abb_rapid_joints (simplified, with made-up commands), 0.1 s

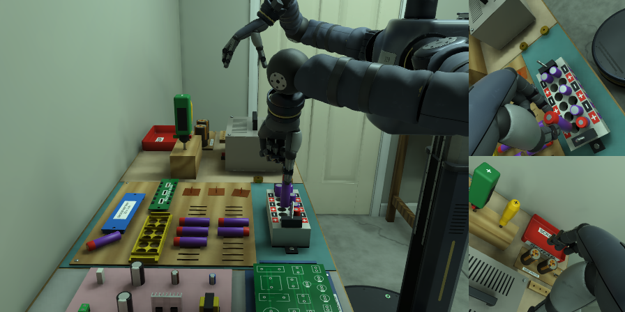R joints 100 47 -71 121 -106 98 -110, 484 -155 287, 0 0 -100, 100 0 0, 96, tips 15 -12 123, 21 106 124, 4 106 125, -13 107 122, -28 104 102. L joints 67 83 -64 117 110 -80 -54, 382 334 131, -2 20 -98, -6 98 20, 5, tips 14 -33 125, 15 -62 126, 7 -44 67, -10 -41 60, -21 -40 54. Torso joints 687. Base. Camera 443 1026 430, 6 -93 -35, -100 -6 1
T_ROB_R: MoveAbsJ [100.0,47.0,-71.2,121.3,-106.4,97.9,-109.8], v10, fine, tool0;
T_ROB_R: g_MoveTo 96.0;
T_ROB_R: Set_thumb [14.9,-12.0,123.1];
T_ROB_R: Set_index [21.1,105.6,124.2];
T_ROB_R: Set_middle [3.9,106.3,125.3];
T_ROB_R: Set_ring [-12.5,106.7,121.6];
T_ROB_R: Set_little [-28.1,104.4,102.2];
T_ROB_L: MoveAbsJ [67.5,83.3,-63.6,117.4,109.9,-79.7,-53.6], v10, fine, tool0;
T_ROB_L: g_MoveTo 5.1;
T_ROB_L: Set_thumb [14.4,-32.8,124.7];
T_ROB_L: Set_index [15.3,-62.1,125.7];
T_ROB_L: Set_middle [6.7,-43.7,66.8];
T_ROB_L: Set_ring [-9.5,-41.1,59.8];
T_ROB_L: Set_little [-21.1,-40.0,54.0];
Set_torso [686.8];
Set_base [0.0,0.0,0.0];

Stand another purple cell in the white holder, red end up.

T_ROB_L: MoveAbsJ [67.1,82.8,-63.9,116.8,109.6,-80.3,-54.1], v30, fine, tool0;
T_ROB_L: g_MoveTo 0.0;
T_ROB_L: Set_thumb [14.4,-38.4,123.3];
T_ROB_L: Set_index [15.9,-56.3,124.3];
T_ROB_L: Set_middle [6.7,-43.7,67.3];
T_ROB_L: Set_ring [-9.7,-41.6,59.4];
T_ROB_L: Set_little [-20.7,-40.0,54.1];
